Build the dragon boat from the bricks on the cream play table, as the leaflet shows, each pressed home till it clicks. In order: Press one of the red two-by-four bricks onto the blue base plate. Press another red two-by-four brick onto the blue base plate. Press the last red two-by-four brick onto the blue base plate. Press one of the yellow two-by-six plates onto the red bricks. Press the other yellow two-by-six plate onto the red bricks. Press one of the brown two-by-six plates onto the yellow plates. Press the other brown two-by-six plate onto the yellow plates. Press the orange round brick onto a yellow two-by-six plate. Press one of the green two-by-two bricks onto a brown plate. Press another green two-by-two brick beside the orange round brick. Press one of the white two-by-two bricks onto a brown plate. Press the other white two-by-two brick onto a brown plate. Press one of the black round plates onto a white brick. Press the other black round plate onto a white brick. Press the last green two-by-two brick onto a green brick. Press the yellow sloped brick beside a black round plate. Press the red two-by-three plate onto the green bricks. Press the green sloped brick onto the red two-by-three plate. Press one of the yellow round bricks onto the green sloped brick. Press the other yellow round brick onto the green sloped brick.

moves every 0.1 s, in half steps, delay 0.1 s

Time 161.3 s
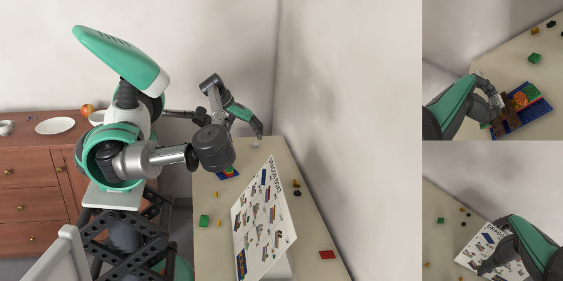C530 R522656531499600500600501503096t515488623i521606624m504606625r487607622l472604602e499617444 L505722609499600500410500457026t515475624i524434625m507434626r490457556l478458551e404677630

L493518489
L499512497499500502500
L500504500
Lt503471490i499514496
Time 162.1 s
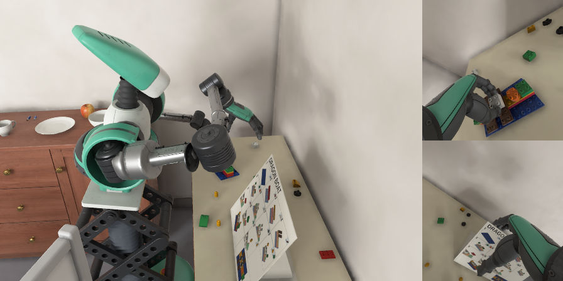C530 R522656531500600500600500503096t515488623i521606624m504606625r487607622l472604602e499617444 L505725608499600500410499457026t515475624i525434626m507434626r490457556l478458551e403677629

L502518504499498502500
L501512503t503472490i497513496m499514494
hold
hold
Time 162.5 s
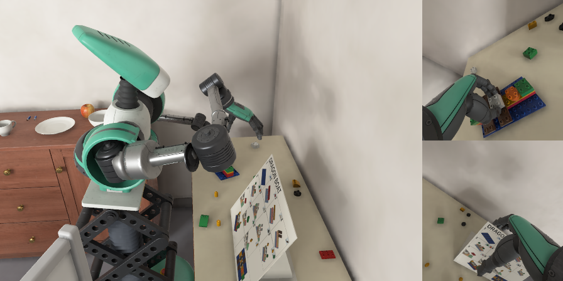C530 R522656531500600500600500503096t515488623i521606624m504606625r487607622l472604602e499617444 L505728608498600499410498456026t515474624i524434626m507434625r490457556l478458551e404678629

Lt503470490i498515496m499515494
L500502500t504470489
hold
hold
L500508500t503471490
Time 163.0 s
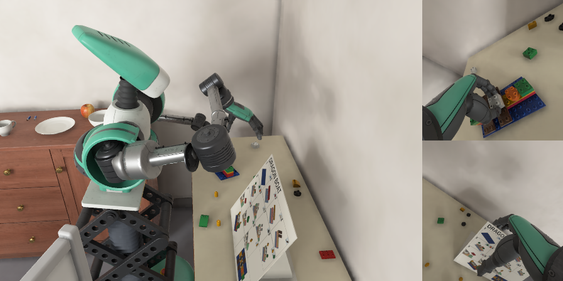C530 R522656531500600500600500503096t515488623i521606624m504606625r487607622l472604602e499617444 L505728608498600499410498456026t515474624i524434626m506434626r490457556l478458551e404678629

L500514500
L499518502
L499520502e497498501
Lt503472490i499513496m499513495
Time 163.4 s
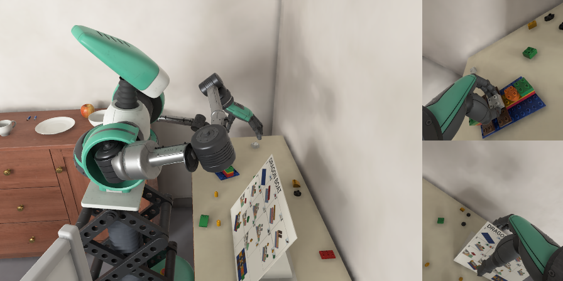C530 R521656531500600500600500503096t515488623i521606624m504606625r487607622l472604602e499617444 L505729608499600500410499456026t515475624i524435626m506435625r490457556l478458551e404678629

hold
L497512501t504470490
L497506501t504466487i498515495m499515494
L498502499t504464485i497516494m499516493
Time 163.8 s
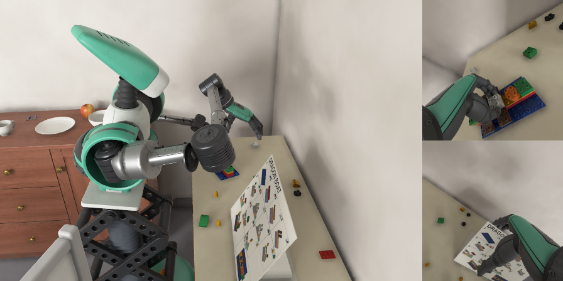C530 R522656531500600500600500503096t515488623i521606624m504606625r487607622l472604602e499617444 L505729608499600500410499456026t515475624i525435626m506434625r490457556l478458551e404678629

L498500499500500500500
Lt505464485
Lt505463485i498518494m500517493
Lt505465486i498517494
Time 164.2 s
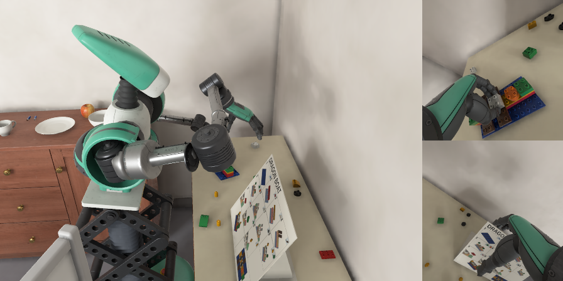C530 R522656531500600500600500503096t515488623i521606624m504606625r487607622l472604602e499617444 L505729608499600499410499456025t515474624i524434625m505434625r490457556l478458551e403678629

Lm500516493
Lt504467488i498516495m500516494
Lt504468488i498515495m500515494
Lt504469488
L500500500t504470489
Lt502477493i498511497m500511496
Lt501492498i499504499m500504499
L500498500t500501500i500499500m500499500
Lt500501500m500499500
L500496500t500501500i500498500m500498500
L500484500t500501500i500498500m500498500
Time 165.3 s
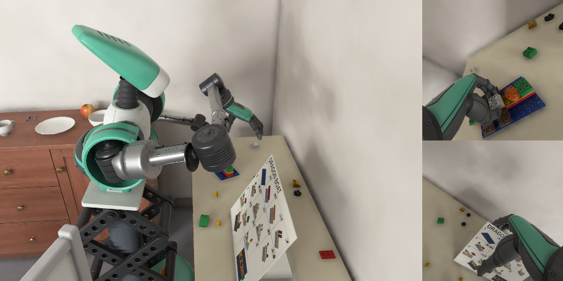C530 R522656531499600500600501503096t515488623i521606624m504606625r487607622l472604602e499617444 L505729608499600499410498456030t515477624i524432626m505432626r490457556l478458551e403678629

L502472504t500505500i500495500m500495500r500501501l500501501
L512468523t500509500i500490500m500490500r500501502
L521472547500498500500i500491500m500491500r500502506l501502505
L532486569m501494500r500501504l501501504
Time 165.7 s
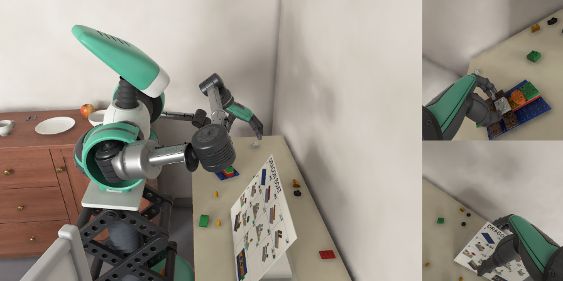C530 R522656531500600500600500503096t515488623i521606624m504606625r487607622l472604602e499617444 L507723612499600499410499456044t515484624i524424626m505424626r490458558l478459552e404677630

L539498585500498500500t500501500e525486517
L549504588r500500502l500500502e532484521
L553508584501498498500e541484521
L562510577r500500502l500500502e553484521
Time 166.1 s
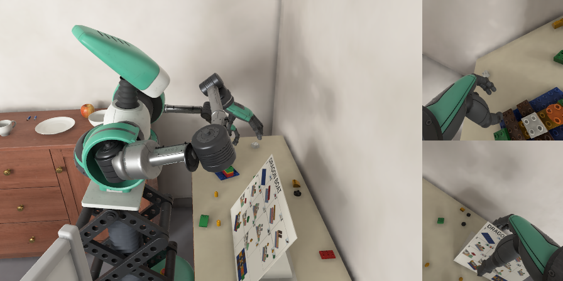C530 R522656531500600500600500503096t515488623i521606624m504606625r487607622l472604602e499617444 L516723630498600499411498455050t514486624i524421626m506421626r490459562l478460556e409674633

L570512568501498498500r500500502
L579510559501496498500r500500502l500500502
L584510551r500500502
L583510543503498499500l501500501
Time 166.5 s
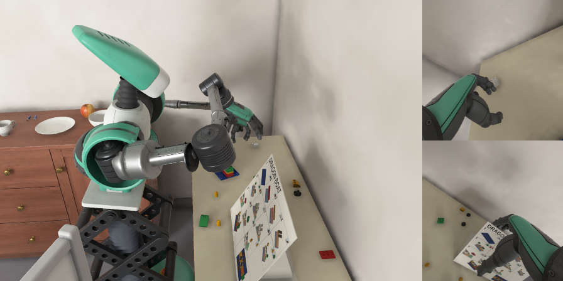C530 R522656531500600500600500503096t515488623i521606624m504606625r487607622l472604602e499617444 L531726644498600499412498453050t514486624i524421626m506421626r490459565l478461559e423671638

L579512536501498498500
L567514527501498498500
L552516518
L530516508
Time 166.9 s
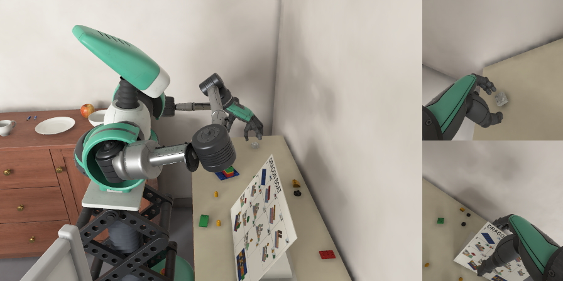C530 R522656531500600500600500503096t515488623i521606624m504606625r487607622l472604602e499617444 L547729651498600499412498452050t514486624i524421626m506421626r490459565l479460559e440675634

L513518501
hold
L501504498
hold
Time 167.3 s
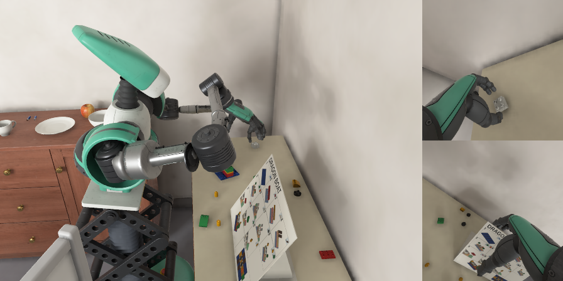C530 R522656531500600500600500503096t515488623i521606624m504606625r487607622l472604602e499617444 L550732652499600499412499452050t514486624i524421626m506421626r490459565l479460559e445677631

hold
hold
L501514503t501497500i500503500m500503500
L500528504t501496500i500502500m500503499
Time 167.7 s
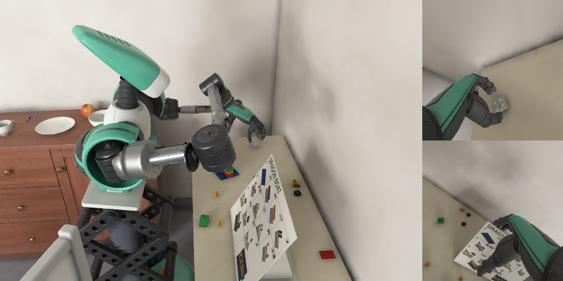C530 R522656531500600500600500503096t515488623i521606624m504606625r487607622l472604602e499617444 L550733652499600499412499452049t515485624i524422626m506421626r490459565l479460559e445678631

L500530504t501487498i499506499m500506498r500500498l500500498
L500526504t500498500i500502500m500502500r500500501l500501500
L499518502t500502501i500499500m500499501
Li500498500m500498501
